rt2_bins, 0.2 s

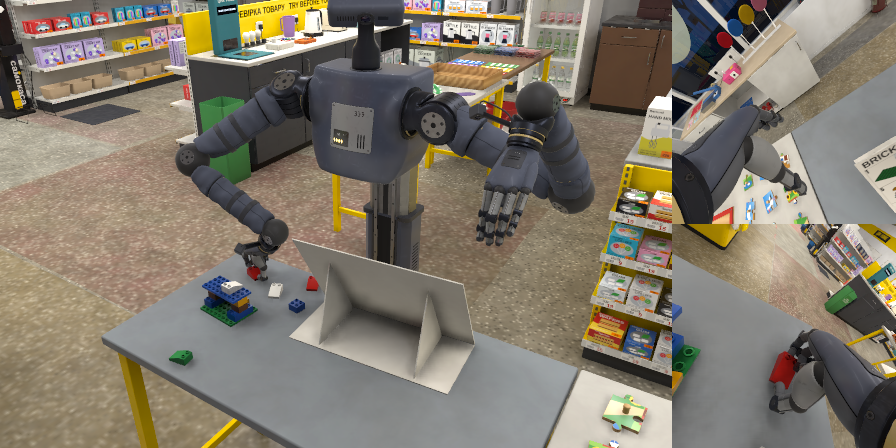R 233 -272 3, -2 -5 -100, -33 -94 6, 27, tips 16 18 108, 16 75 107, 6 45 69, -10 40 62, -21 40 55. L 381 477 443, 0 0 -100, -100 0 0, 96, tips 15 12 123, 21 -106 124, 4 -106 125, -13 -107 122, -28 -104 102. Base. Camera 1286 760 907, -73 -51 -45, -56 83 -2

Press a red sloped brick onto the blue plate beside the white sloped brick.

0 128 128 136 128 128 128 222 128 128 128 128 128 128 128 128 127 128 128 127 128 128 127 128 128 128 128 128 128 0 128 128 128 128 128 128 128 128 128 128 128 128 128 128 128 128 128 128
